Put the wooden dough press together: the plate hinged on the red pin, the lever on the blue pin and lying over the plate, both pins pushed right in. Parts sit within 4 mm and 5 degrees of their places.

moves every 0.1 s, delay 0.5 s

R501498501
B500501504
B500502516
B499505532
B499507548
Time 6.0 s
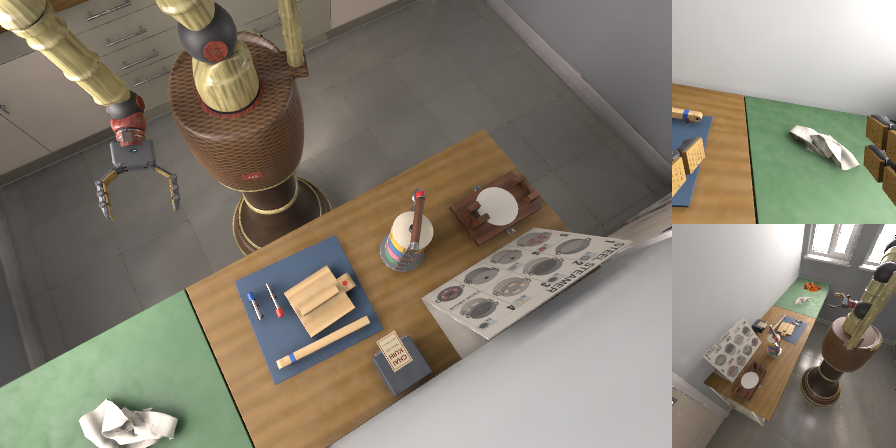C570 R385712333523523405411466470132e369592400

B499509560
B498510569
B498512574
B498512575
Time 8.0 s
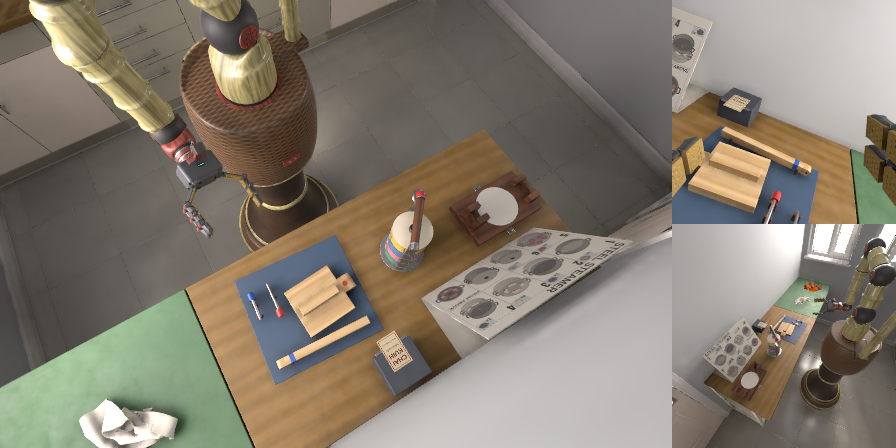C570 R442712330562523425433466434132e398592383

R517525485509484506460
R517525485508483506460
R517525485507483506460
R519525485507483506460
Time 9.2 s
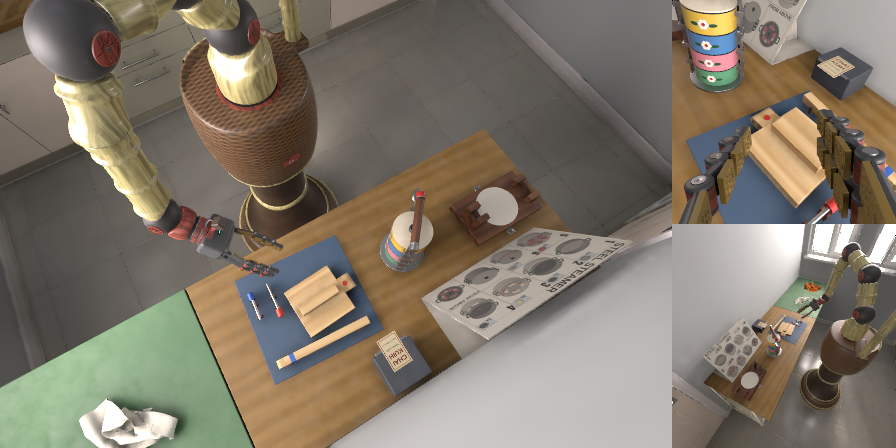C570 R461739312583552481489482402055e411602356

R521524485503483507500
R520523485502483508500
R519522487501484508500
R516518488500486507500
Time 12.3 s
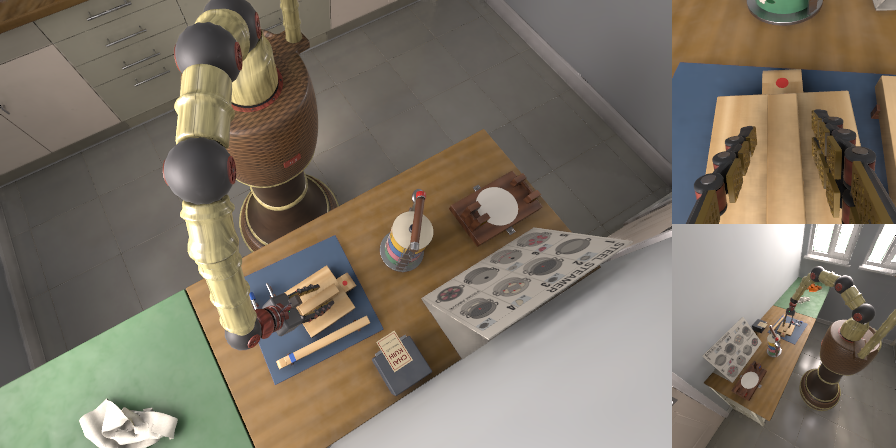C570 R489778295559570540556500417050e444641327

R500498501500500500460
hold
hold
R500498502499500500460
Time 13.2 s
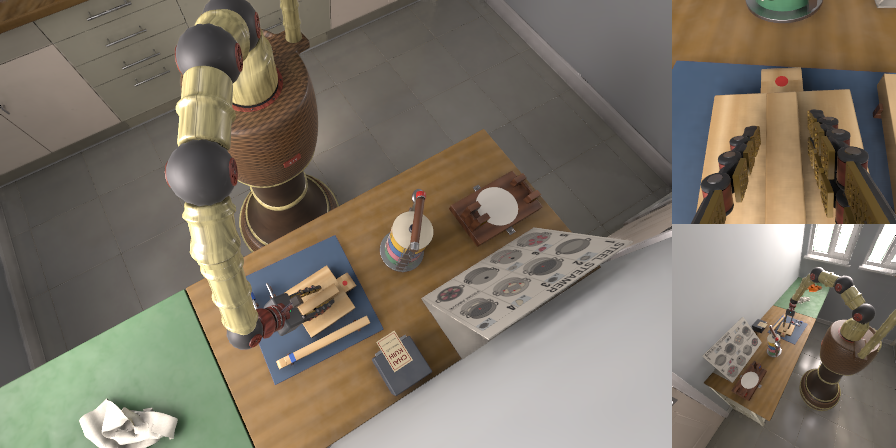C570 R490779295559570540556500417039e444642327

hold
R500497501
R500493501
R500486502
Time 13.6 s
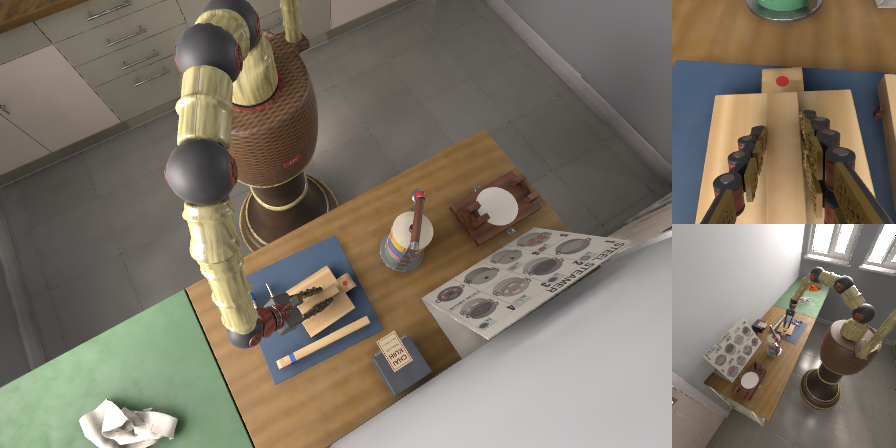C570 R490779296559571539556500417030e444642327

R500476501
R500469502
R500470502
R500477501
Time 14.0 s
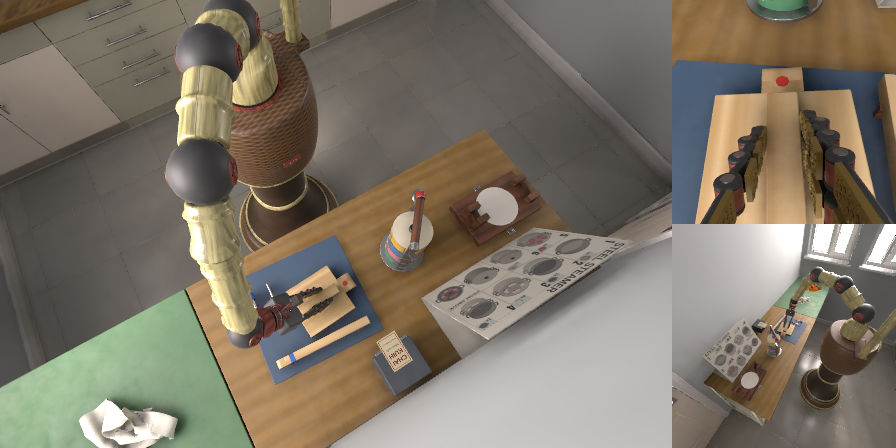C570 R490779296559571539556500417030e444642327

R500488501
hold
hold
hold
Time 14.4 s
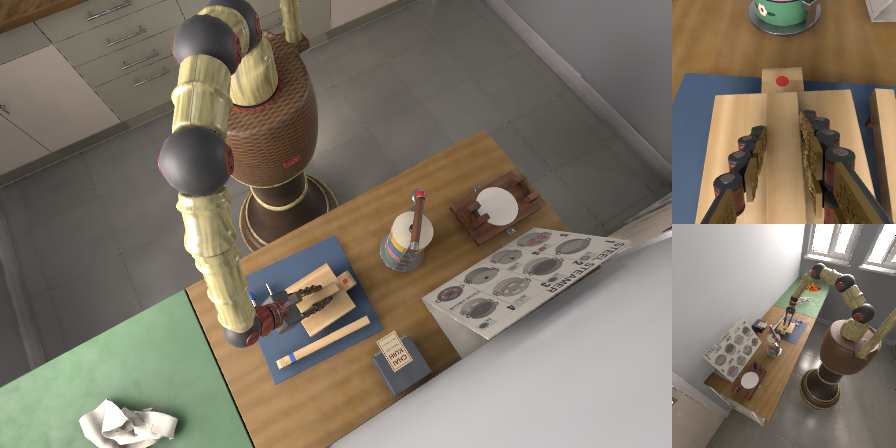C570 R490770296559571539556500417030e444635328

R501484505
R502470510500500499500
R504456515501499499500
R507449519502499499500
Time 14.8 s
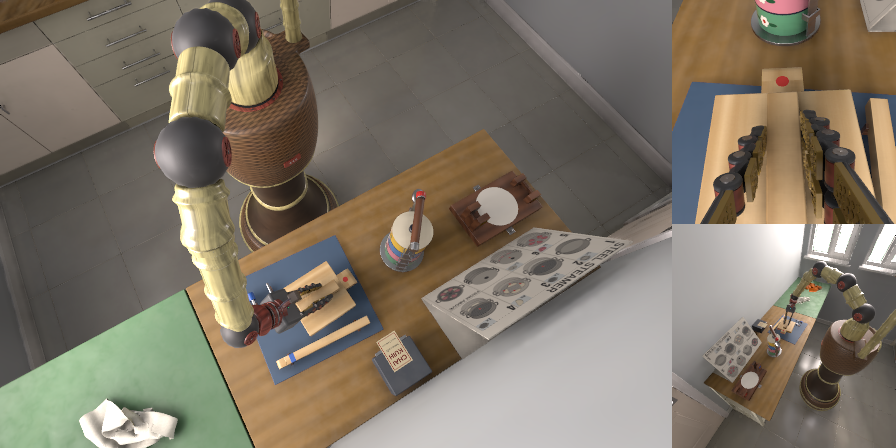C570 R490766296559570540556500417030e444631330

R510444520502499498500
R513443521503500498500
R515444522503500498500
R518445523503500498500
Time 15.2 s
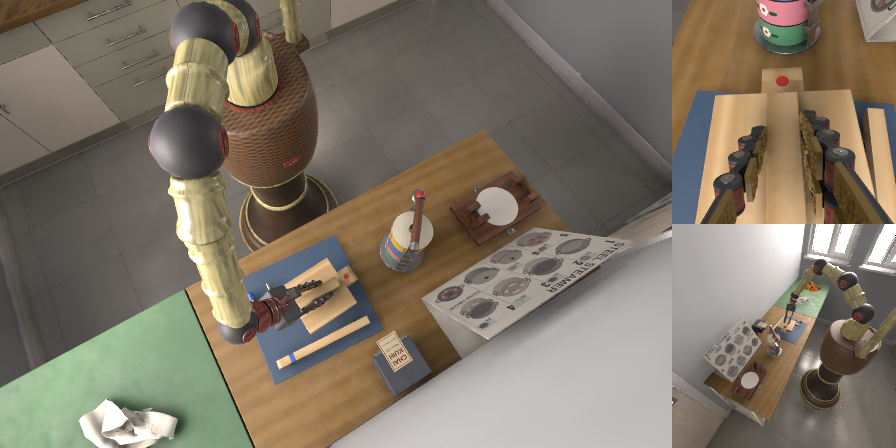C570 R490761297559570539556500417030e444626331

R522447524
R526449525502499499500
R530451526502499499500
R533455526503500498500
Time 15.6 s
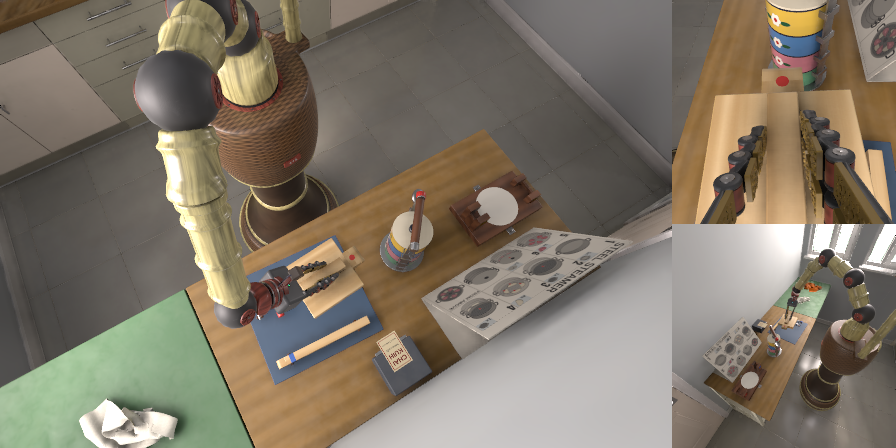C570 R494738306560568541556501417030e446609340

R537459526
R540463527502500499500
R544467527
R546471527
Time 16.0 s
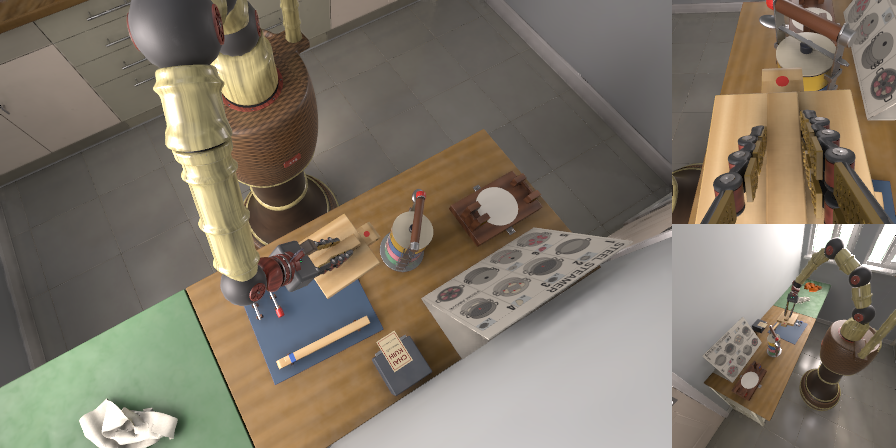C570 R504718315561566543556502417030e450593352

R549476527501501500500
R551480526
R552486526
R552490524501500500500
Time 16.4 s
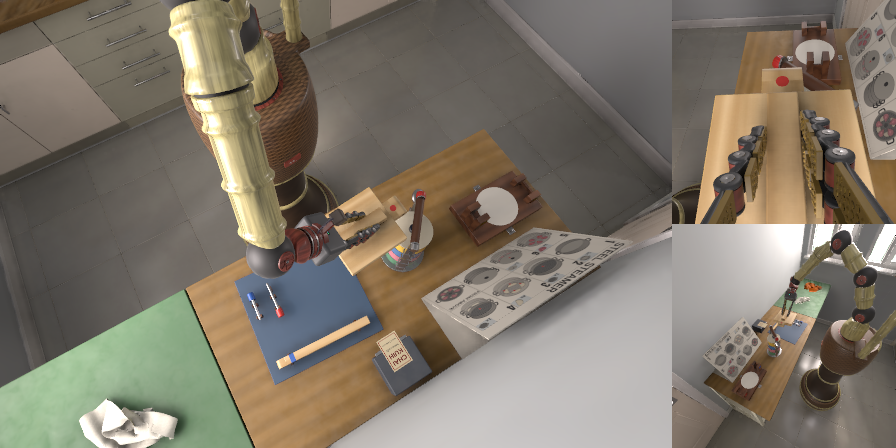C570 R519703326562565545556504417030e456582364

R553496523501501501500
R554500522
R553505522500501501500
R553508521500501501500
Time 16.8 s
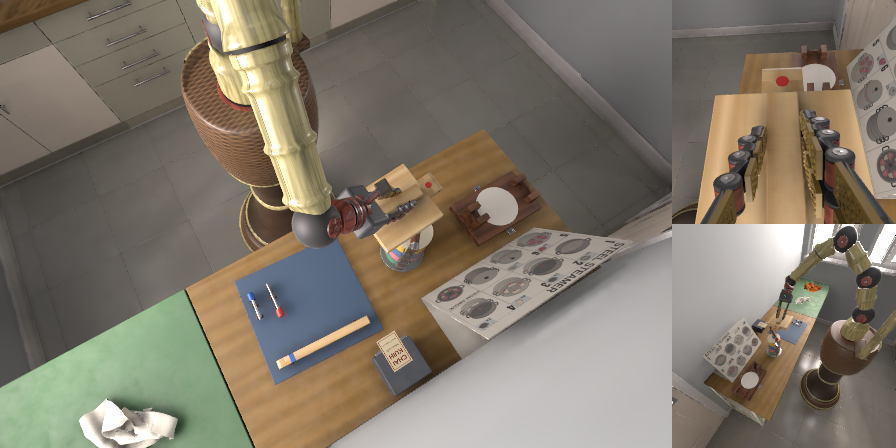C570 R539695337562565545555505417030e464576374

R552513520500501501500
R550518519500501501500
R549522518500501501500
R548524517499501501500
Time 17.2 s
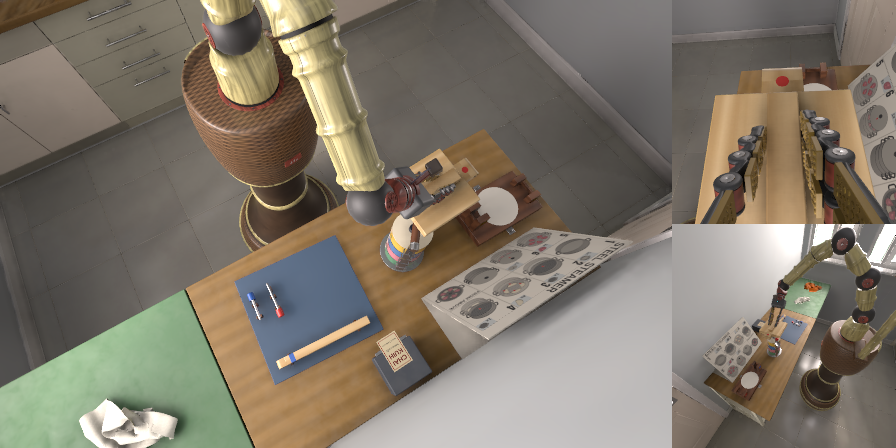C570 R562694347561565545555506417030e474576379

R546528517499501501500
R543531516500502501500
R541535515500502501500
R539538514
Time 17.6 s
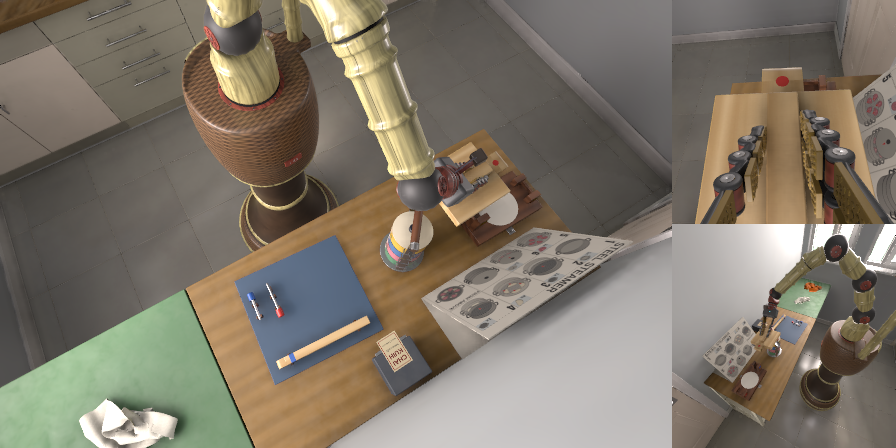C570 R583701355559567545554508416030e486581380

R537541513500501501500
R535543512
R533544512500502500500
R530546511499502500500
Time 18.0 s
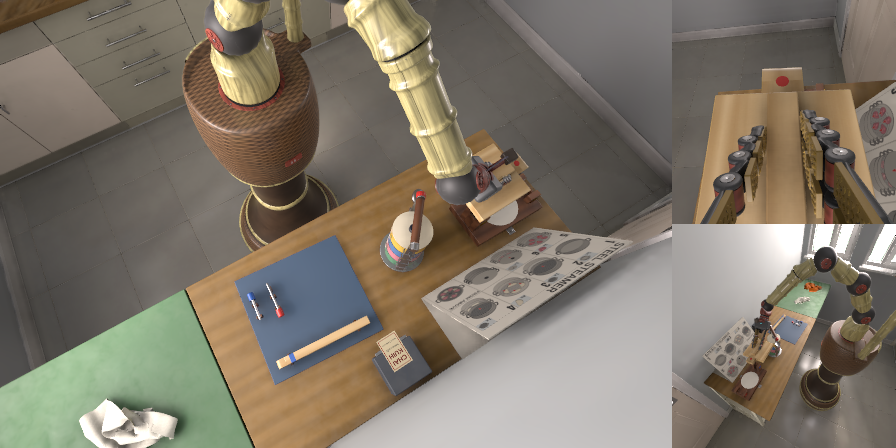C570 R602714362558569544553509416030e500591380

R527546511
R525545509500501500500
R521541508500502500500
R516535506500502500500
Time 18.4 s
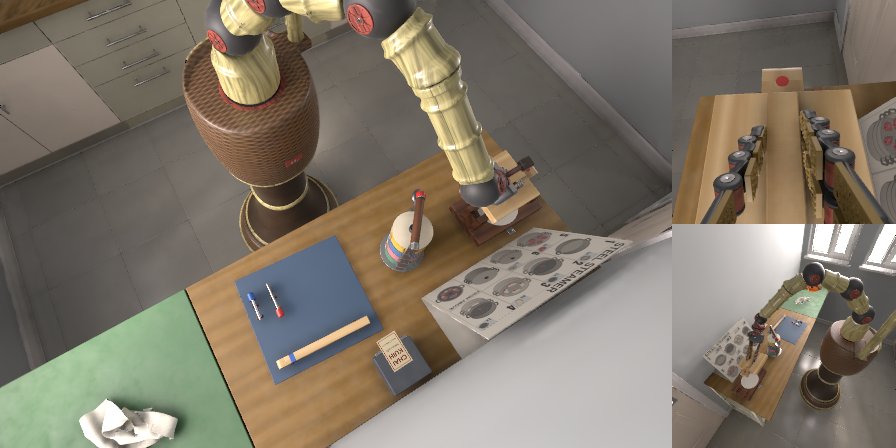C570 R618732368557570543552510415030e514606379

R510524504
R505515502
R501505500
hold
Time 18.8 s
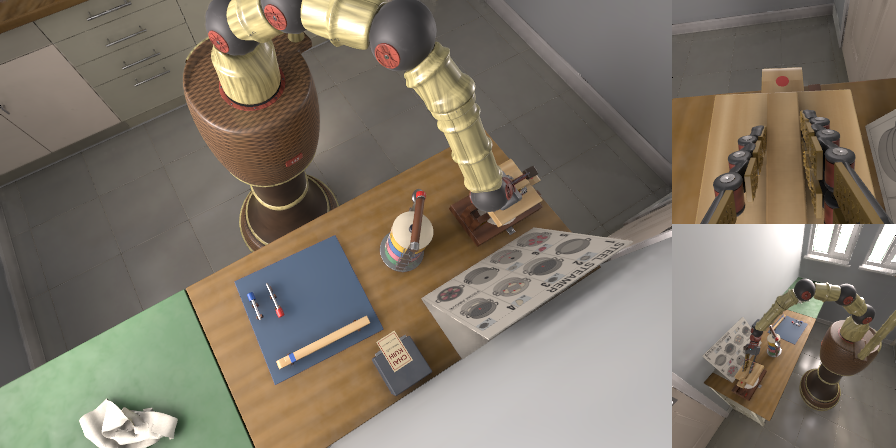C570 R630751373557570543551510415030e525623379

hold
hold
hold
hold
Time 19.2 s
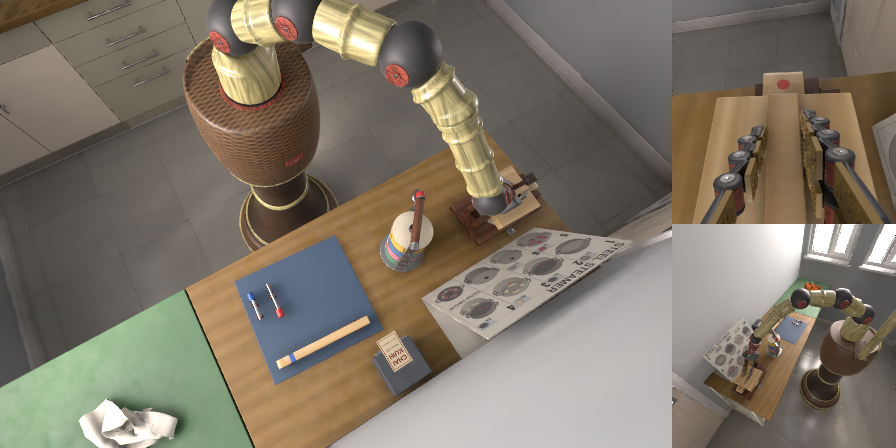C570 R634761374557570542550510414030e530634380

hold
hold
R496497500
hold
hold
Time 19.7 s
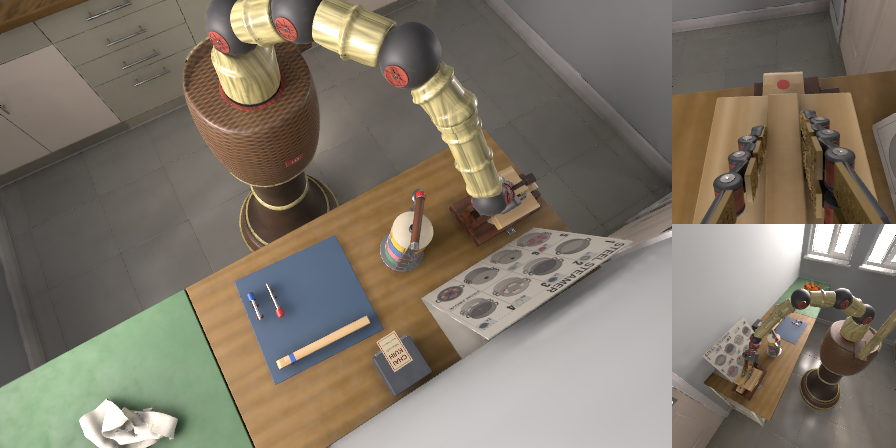C570 R634761374557571542550510414030e530634380

R498496500
hold
R497498500501500499500
R496501499503499496500
R494503498504499494500
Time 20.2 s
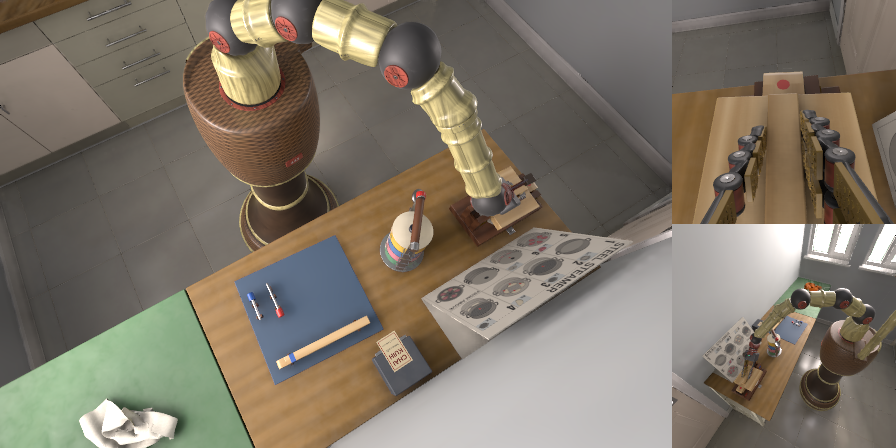C570 R634762374557571542550510414030e530634380

R495502498
R498500497
R500502497500500500500
R500505497500500499500
R498507500497500498500
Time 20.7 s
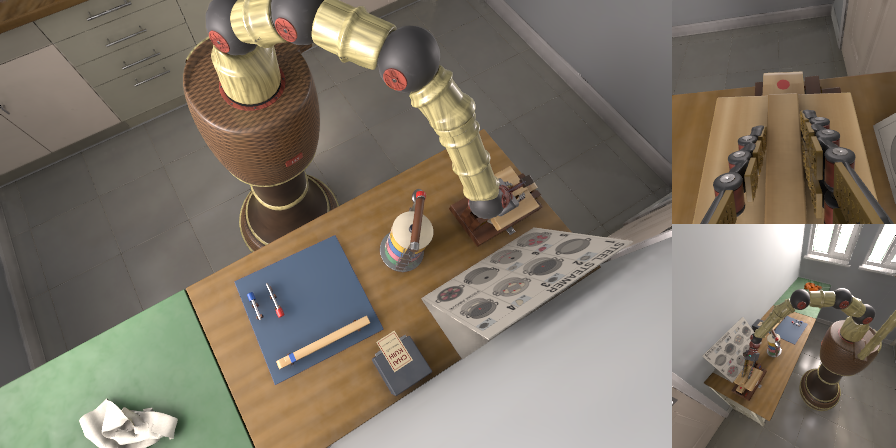C570 R633763374559568544551511415030e530636379

R497507502495500496500
R496507504493501496500
R496508503494501497500
R497509502
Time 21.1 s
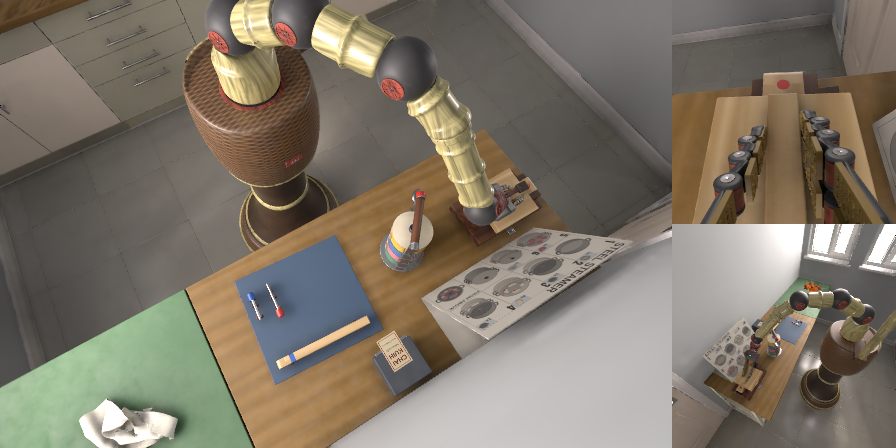C570 R633765372561566545551511415030e530639377

R498508501
R499505501
R499500501
R498498501
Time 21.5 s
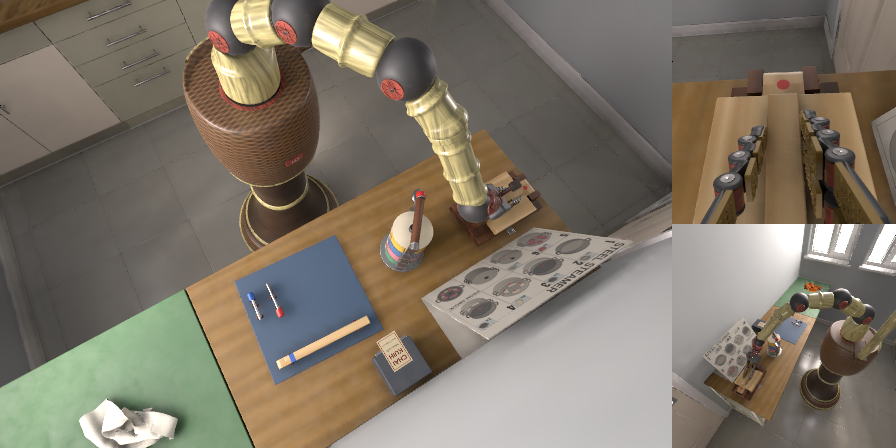C570 R633769373564566540551502414030e530641378

hold
hold
hold
R498498500500500500516
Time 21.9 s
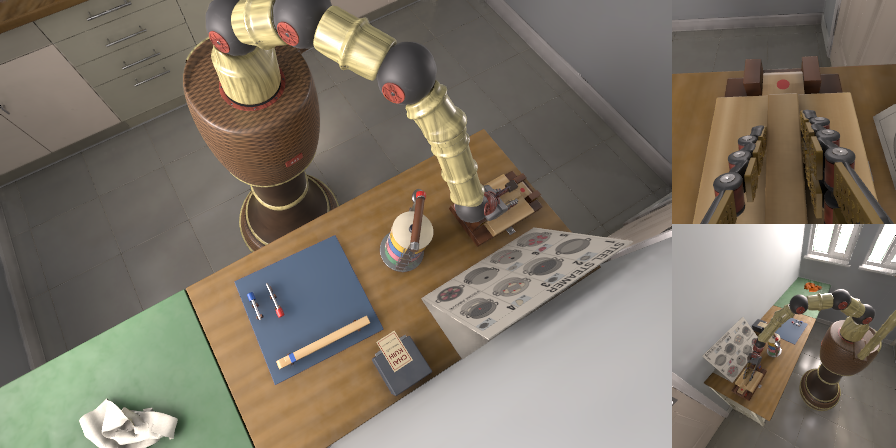C570 R633773374564566539551501414030e530644378

Re506506496
hold
R498498501
hold
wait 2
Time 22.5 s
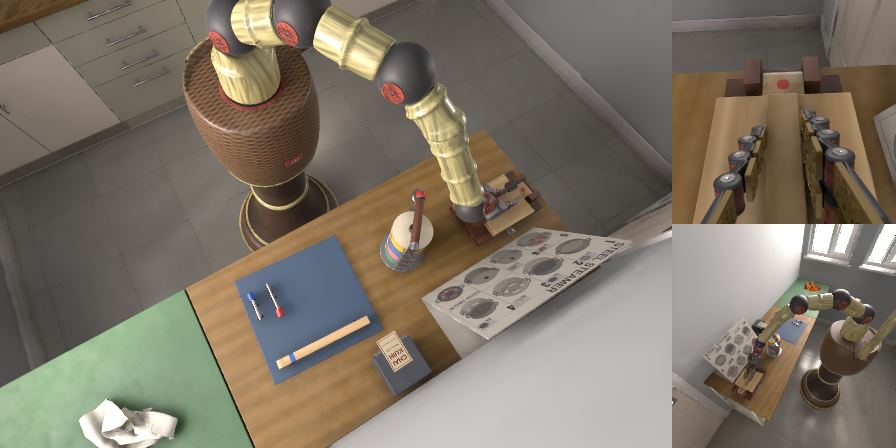C570 R633773374565566539551500414030e530644378

R495493499
R492486497500499500490
R487475492
R482468487501497499500
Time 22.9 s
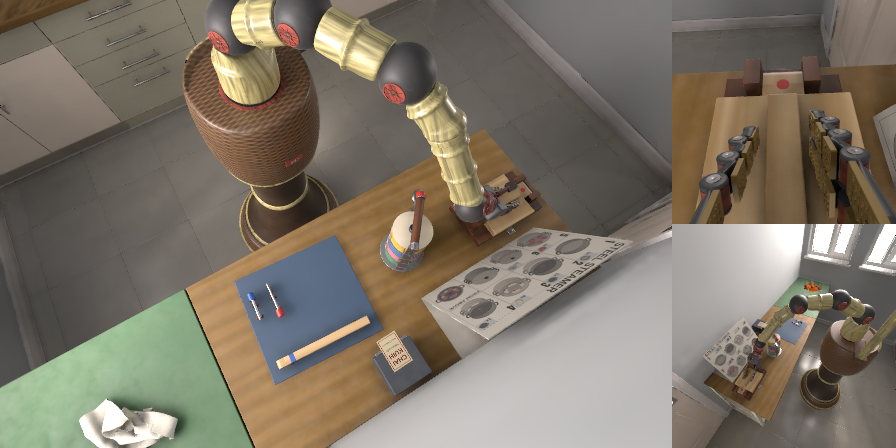C570 R633773374565566539551500414046e531644378

R476462480501495499500
R471460474501492499500
R468459470501491499500
R467460469502490499500
